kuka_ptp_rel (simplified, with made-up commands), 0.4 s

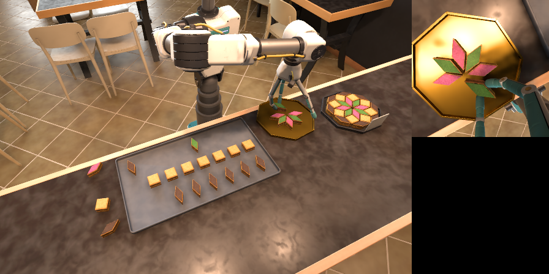R joints 122 10 -103 98 -67 80 57, 428 113 53, 0 0 -100, -90 -43 1, 102, tips 0 -138 177, 15 8 202, -15 8 202. Torso joints 240. Base. Camera 950 -452 721, -59 26 -77, 44 90 -4

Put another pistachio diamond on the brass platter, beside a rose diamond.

PTP_REL {A1 -0.85, A2 0.09, A3 -1.25, A4 1.24, A5 -1.72, A6 -2.02, A7 3.36}
GRIP(87.0)
